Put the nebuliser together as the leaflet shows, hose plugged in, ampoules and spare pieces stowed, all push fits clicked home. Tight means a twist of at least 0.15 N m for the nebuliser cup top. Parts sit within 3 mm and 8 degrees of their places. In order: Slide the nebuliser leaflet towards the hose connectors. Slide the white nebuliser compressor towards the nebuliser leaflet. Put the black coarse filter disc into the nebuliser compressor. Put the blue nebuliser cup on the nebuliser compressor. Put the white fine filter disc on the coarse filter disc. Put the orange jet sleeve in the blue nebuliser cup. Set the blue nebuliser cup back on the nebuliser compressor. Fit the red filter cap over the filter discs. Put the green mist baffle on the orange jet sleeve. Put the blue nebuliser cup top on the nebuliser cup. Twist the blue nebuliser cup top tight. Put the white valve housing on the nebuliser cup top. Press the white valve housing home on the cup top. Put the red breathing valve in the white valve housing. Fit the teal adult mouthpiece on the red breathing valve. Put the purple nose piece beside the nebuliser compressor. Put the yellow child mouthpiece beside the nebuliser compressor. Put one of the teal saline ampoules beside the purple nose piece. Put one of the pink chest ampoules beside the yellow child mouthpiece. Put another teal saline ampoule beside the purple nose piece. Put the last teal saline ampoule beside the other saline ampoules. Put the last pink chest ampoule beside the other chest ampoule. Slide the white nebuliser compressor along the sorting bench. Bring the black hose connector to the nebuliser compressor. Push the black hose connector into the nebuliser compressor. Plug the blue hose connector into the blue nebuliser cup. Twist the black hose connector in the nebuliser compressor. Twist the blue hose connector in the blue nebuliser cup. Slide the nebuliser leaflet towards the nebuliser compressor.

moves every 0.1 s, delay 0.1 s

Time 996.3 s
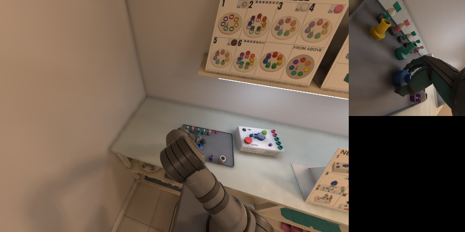C549 R536678344523594475573500568044t513510605i520567605m505566605e504575283 E517549

Rt500499500i500495500m500495500
Rt500506499i500497499m500498499
Rt501518497i499493499m500493498
Rt502530493i499489497m499489496
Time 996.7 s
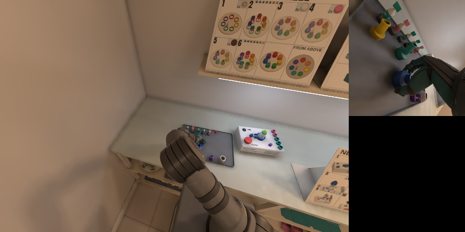C549 R536678344523594475573500568039t513510605i520562605m505562605e504575283 E517549

R501498500t503531492i498487497m499487496
R502488500t503531491i498484496m499484495
R503476501t502523494i499487497m500488496
R509460506500497501500t501521496m500489497
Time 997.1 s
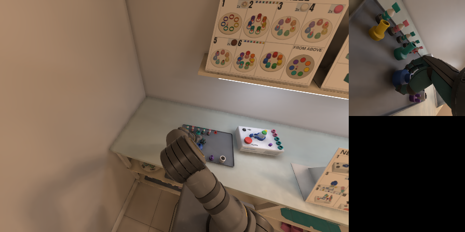C549 R537676344523594475573500568036t513514604i520563605m505562605e504575282 E517549

R516449511500494501500
R527445517500489501500t501522495i498488498
R538447521500485500500t501524494
R548452524501480500500t502527493i498487497m500488496
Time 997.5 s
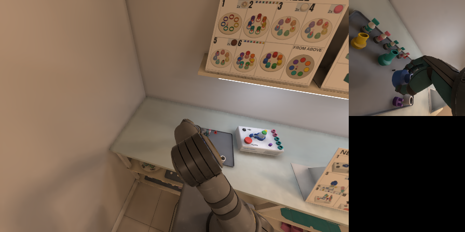C549 R541661348524594477568500573036t513513605i520562605m505561605e511566279 E517549

R555458525501477500500t502530492i499485496m500486495
R561464524501474501500t502531491i499484496m500485495
R564470522500471501500
R567475520500469502500
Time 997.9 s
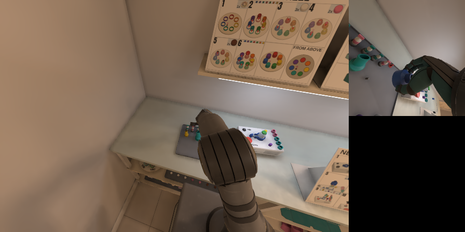C549 R556650355528594483551500586036t513513604i520562605m505561605e523558276 E517549

R568479518501469501500
R563483514501471501500
R556486511502474500500
R550488508502476500500e554499494
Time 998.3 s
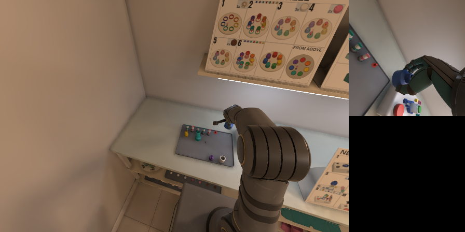C549 R576643361530595492521502598036t512513604i521562605m505561605e540553276 E517549

R549490505501477500500e554502492
R549492503501477500500e555506491
R550493502501476500500e557509490
R555495500501473500500
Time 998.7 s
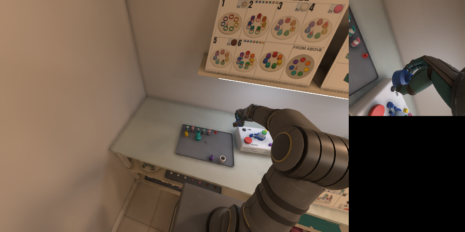C549 R593640363531595501493501600036t512513604i521562605m505561605e557553274 E517549

R563495497501468500500
R569497491502464500500
R571500484503463500500
R563504476503466499500
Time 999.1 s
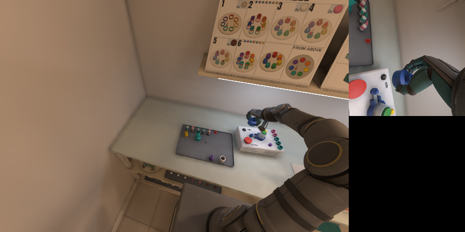C549 R611639363529595511460501592036t512513604i521562605m505561605e577560271 E517549

R550508470503471498500
R534512473502479498500
R518517482t504531491
R508516492
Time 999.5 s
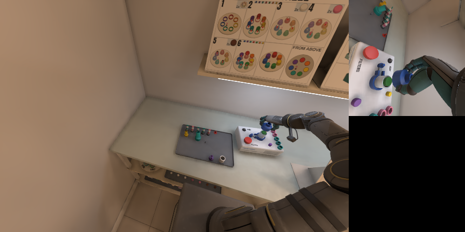C549 R626641355525594522434500575036t512513604i521562605m505561605e592570266 E517549

R502511497t503523495i498488498m500489497
Rt502522495m500490497
Ri498488497
hold
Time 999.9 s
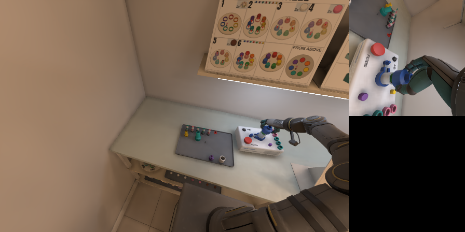C549 R627645354525594523432500574036t513513605i520562606m505561605e594572265 E517549

hold
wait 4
R499500501
hold
hold
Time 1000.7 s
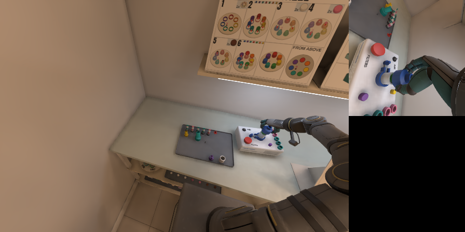C549 R627645354525594523432500574036t513513604i520562605m505561605e594572265 E517549

hold
R500500500
R500502500501500500500
R499503500
R499505501502500501500
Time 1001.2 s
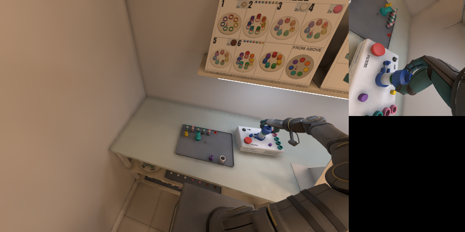C549 R627645354525594523432500574036t513513604i520562605m505561605e594572265 E517549

R499505501
R500506501
R500506501
R500507500
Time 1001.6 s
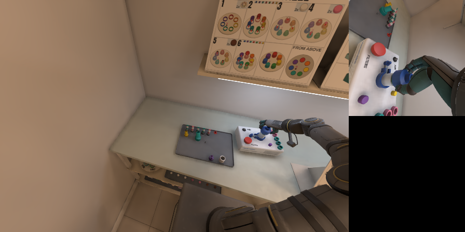C549 R627647354524594525432498574036t513513604i520562605m505561605e595573265 E517549

R500508500
R500508500
R500508500
R500507501t500522495
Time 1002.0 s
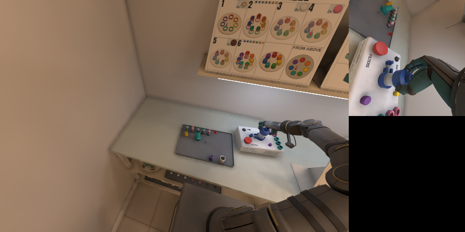C549 R627649354524594525432498574036t513513604i520562605m505561605e596574265 E517549

R500505501
R500503501
Rt502525494i498487497m500488496
Rt502528493i498486497m500486495
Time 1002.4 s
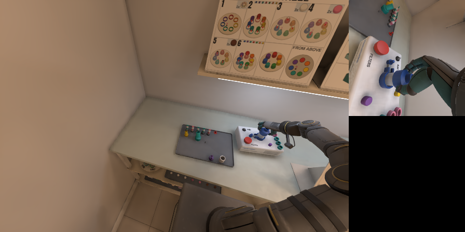C549 R627651354524594525432498574036t512513604i520562605m505561605e597575265 E517549

Rt503531491i498484496m500485494
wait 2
R500502500500510501500
R500502501500521501500
R500503502500536501500
R499503502500547500500
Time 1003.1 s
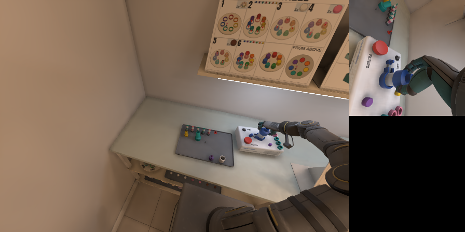C549 R627651354526594523438498579036t511513604i520562605m506561605e596573265 E517549

R499504502499553500500
R500504501499554500500
R500504501500550500500t506531491
R501503501500546500500
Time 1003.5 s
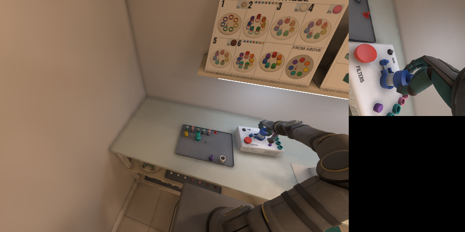C549 R627651355533594509478498598036t510513604i519561605m506561605e584564270 E517549

R501503501501542500500e432499551
R501504501500541500500t508531491
R502503501500544499500e425525555
R502503501499548499500t505531491i499485496
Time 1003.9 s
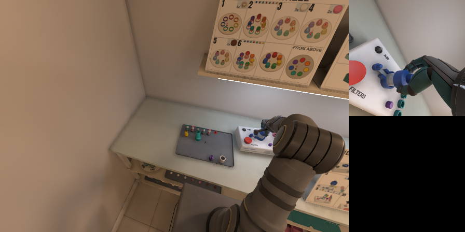C549 R627651354532594491532498595036t510513604i519562605m506562605e564562285 E517549

R502502502499553498500
R502501502499557498500
R501501503499559498500
R501501503499560498500
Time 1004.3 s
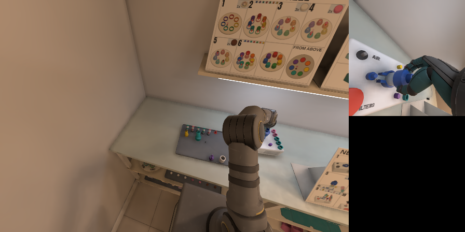C549 R628651354522595476576499565035t510513604i520562605m506562604e543575302 E517549

R501502502499561498500
R501502501499560499500
R501503500499552499500
R500503499499540499500
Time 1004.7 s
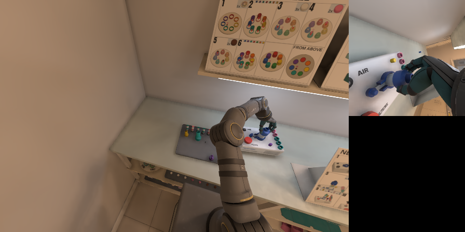C549 R628651354504594467600499506036t510513604i520562605m506562605e545594311 E517549

R500503498499525500500
R499503499
hold
R499502500
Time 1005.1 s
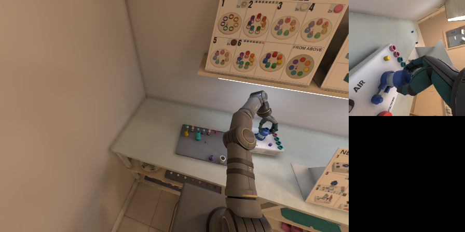C549 R628651354493594467596497473036t510513604i520562605m506562605e558603312 E517549

hold
hold
Rt503516497i499492499m499492498
R499501501t500501500i500499500m500499500
Rt500499500i500501500m500501500
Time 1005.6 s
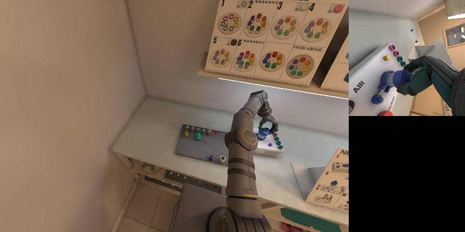C549 R628651354492594467596498471036t510513604i520562605m506562605e559603311 E517549

R499500500500499500500t500499500i500501500m500501500
R499500500500491500500t500499500i500502500m500502500
R500499500501479500500t500498500i500502500m500502500
R499499500501464500500t502492500i500509500m500508500
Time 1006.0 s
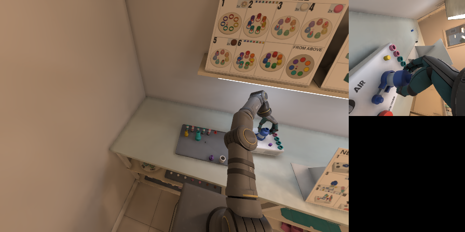C549 R627651354492594466596498471040t509511604i521564605m506564605e558603311 E517549

R499499499500452500500t503494500i500509500m500509500
R498499498500444499500t503496500i499506500m500506500
R498500498500440499500
R498501497500439499500t501501500
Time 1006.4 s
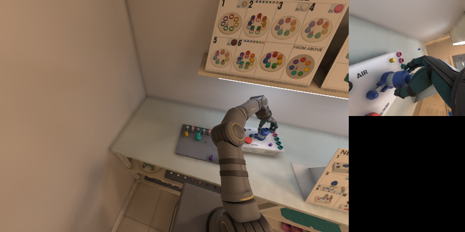C549 R628651354504594467600499508054t511505604i521572605m506572605e543592310 E517549

R498502497500440500500
R498501497500444499500
R498500499500449499500
R498498500501453499500
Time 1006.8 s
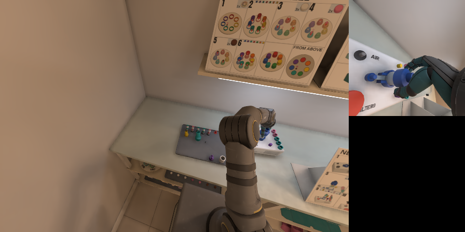C549 R628652353525594477569499572054t512506604i520573605m506573605e546572299 E517549

R499496501501457500500e571472446
R501493500502459500500e570484445
R501493500502460500500e566496447
R502494500502455500500e568508446
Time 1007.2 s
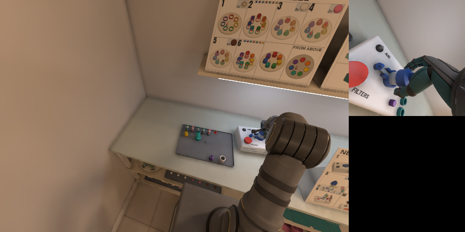C549 R627653354532594489532500595054t512506604i520573605m506573605e566561284 E517549

R503494500502448500500e566520450
R504494499502443501500
R505494498503440501500
R505496497503439502500
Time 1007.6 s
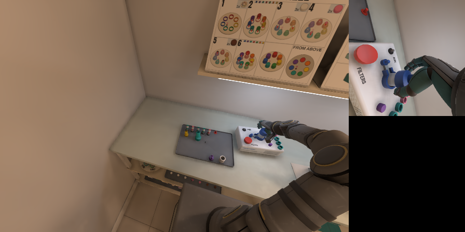C549 R626652354534594508475500597054t512506604i520573605m506573605e586565269 E517549

R505498497502438502500
R505499497501439502500
R505501496500441501500
R504502496499449501500
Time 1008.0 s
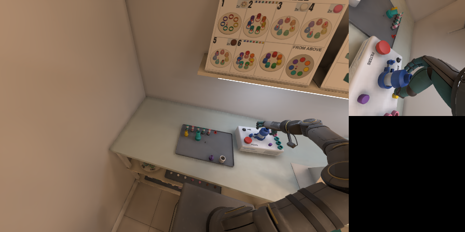C549 R627650355522594527426498567054t512506604i520573605m506573605e598579268 E517549

R503502496499461501500
R502502496499476501500
hold
R500501498499495500500
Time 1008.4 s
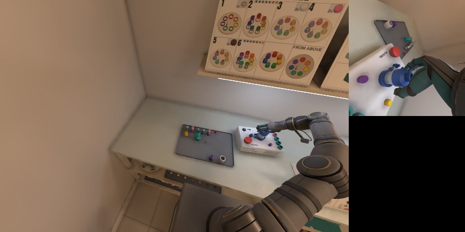C549 R627650354505594535402498520054t512506604i520573605m506573605e600594279 E517549

hold
R500500500
hold
hold
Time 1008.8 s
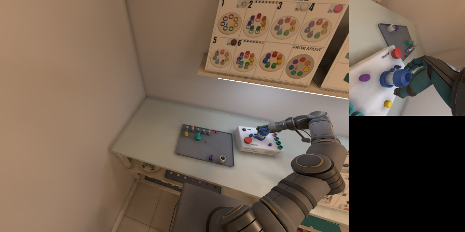C549 R627651354502594534401498513054t512506604i520573605m506573605e600596280 E517549

Rt500504500i500497500m500497500
Rt500506500i500495500m500495500
Ri500495500
Rt500505500i500495500m500495500
Rt500504500i500495500m500495500
